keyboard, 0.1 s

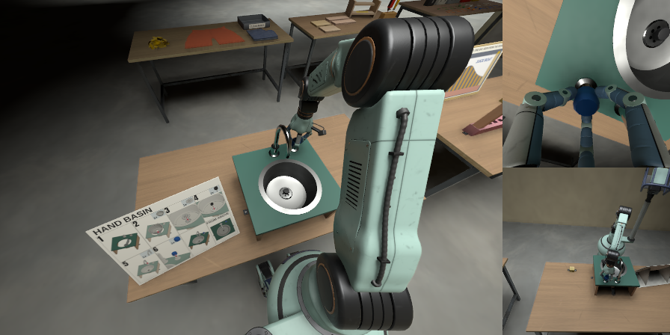R 202 560 522, 0 100 -1, -96 -1 -28, 32, tips 0 -24 145, 21 11 146, -20 13 145. Base. Camera 784, 0 83 56, 100 0 0

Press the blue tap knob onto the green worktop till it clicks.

> z6 thumb 0 -3 0 index 2 1 0 middle -2 1 0
